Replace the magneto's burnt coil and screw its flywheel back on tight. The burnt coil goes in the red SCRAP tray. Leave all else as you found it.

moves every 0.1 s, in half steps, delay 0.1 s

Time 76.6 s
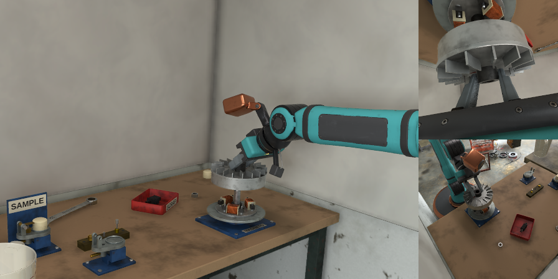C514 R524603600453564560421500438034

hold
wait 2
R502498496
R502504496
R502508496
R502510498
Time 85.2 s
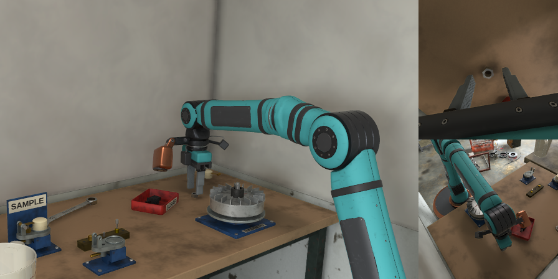C514 R496638648500600500547500412050

R500510498
hold
R500500496
hold
hold
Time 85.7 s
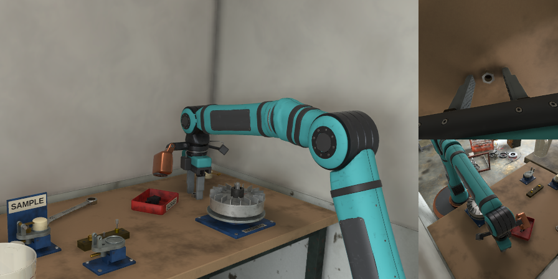C514 R496641648500600500547500412050

hold
R502496498500500500460
R502496498500500500460
R500496498500500500460
R500498498500500500471
hold
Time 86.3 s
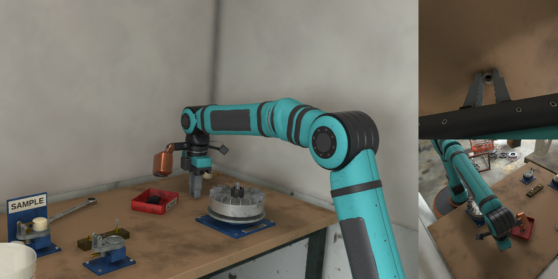C514 R496642648500600500547500412019

hold
R502496498
R502488498
R502476498
R500452496502498502500
R502432494502492502500
R512416481500478500500
R523412462500460500500
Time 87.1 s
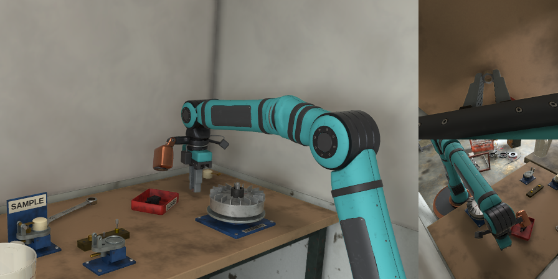C514 R496635648500600500548500413018

R539418433500436500500
R554428406500416500500
R567438385500404498500
R572446375500400498500
R574450372500398500500
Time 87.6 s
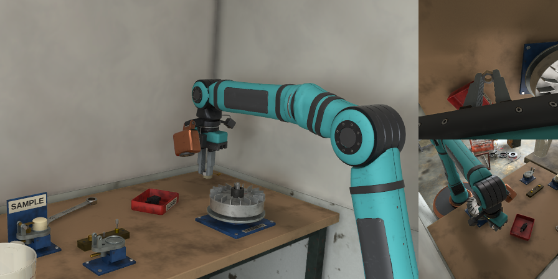C514 R505619633500600500584501446018

R574452374500398500500
R572458379498402500500
R565466391498412498500
R551486414498432498500
R535502439500452498500
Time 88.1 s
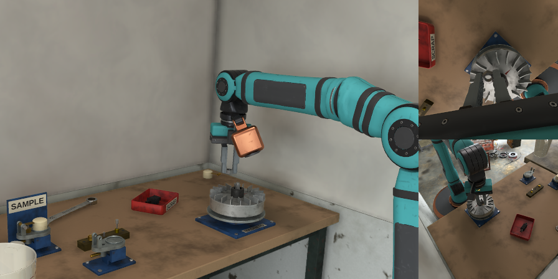C514 R521609607499600500598501519018

R519516465500474498500
R509516485
hold
R502504498
hold
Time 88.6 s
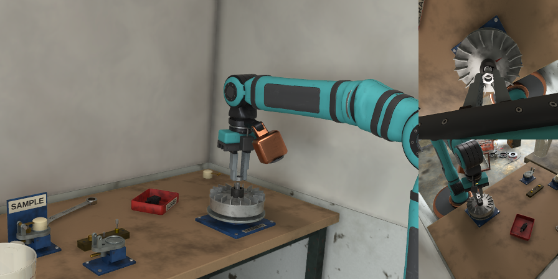C514 R525611599500600500592500540018

hold
R500496498
hold
R500500498
R500504498
R500508498
R500510498
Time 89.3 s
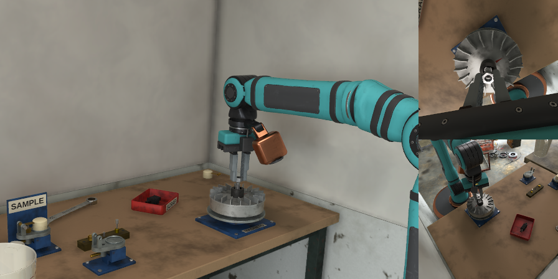C514 R525612599500600500592500540018

R500512498
R500512498
R500508498
hold
hold
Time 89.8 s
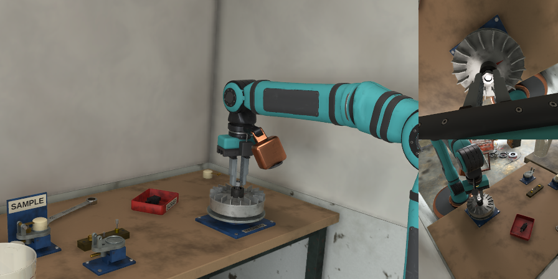C514 R525615599500600500592500540019

R500498498500542502500
R500498498500586502500
R500498498500620502500
R500498498500624502500
R500498498500624502500
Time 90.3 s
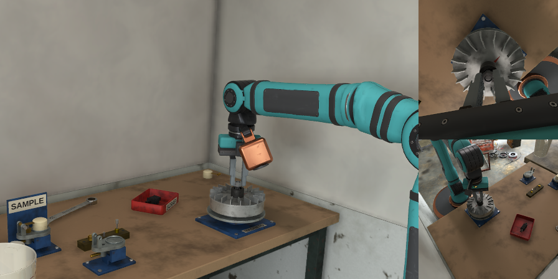C514 R525615599500600500600500500018

R500498498500624502500
R500498498500626500500
R500498498500626500500
R500498498502626500500
R500498498502626500500
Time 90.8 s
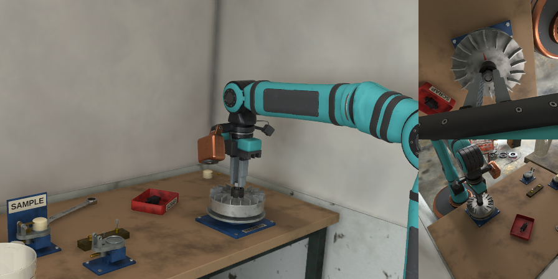C514 R525615599500600500557500418018

R500498498502626500500
R500498498500626500500
R500498498500624500500
R500498498502624500500
R500498498502624500500
